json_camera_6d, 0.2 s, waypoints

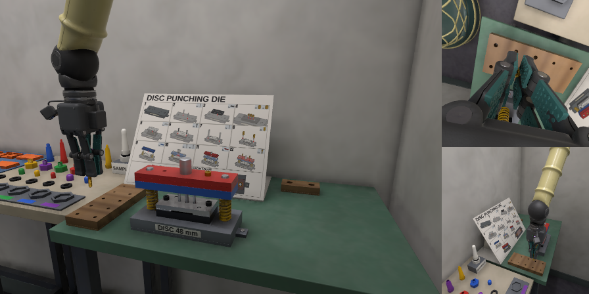R -300 47 621, -1 97 24, 28 -23 93, 7. Base. Camera 1114, 0 -97 -24
{"arm": {"position": [-0.300, 0.047, 0.621], "rotation": [-0.960, -0.073, 0.270, 0.279, -0.231, 0.932], "gripper": 0.007}, "base": [0.000, 0.000, 0.000]}

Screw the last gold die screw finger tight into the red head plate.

{"arm": {"position": [-0.283, 0.024, 0.612], "rotation": [-0.995, -0.028, 0.093, 0.097, -0.239, 0.966], "gripper": 0.000}, "base": [0.000, 0.000, 0.000]}
